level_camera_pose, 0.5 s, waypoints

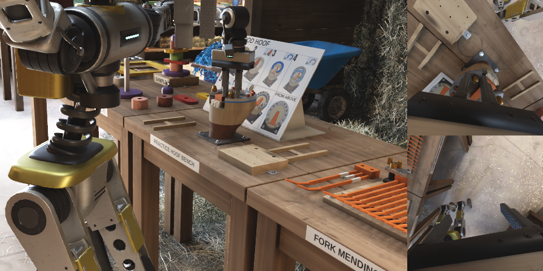R -7 69 674, 0 100 0, -24 0 -97, 110. L 90 306 1415, 0 100 1, -91 0 42, 24. Base. Camera 452, 1 29 96, 100 -4 0
R498517418500600500476500403110 L522576604500600501409500542024 B500500500

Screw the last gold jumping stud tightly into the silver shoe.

L522576604500600500401500517000
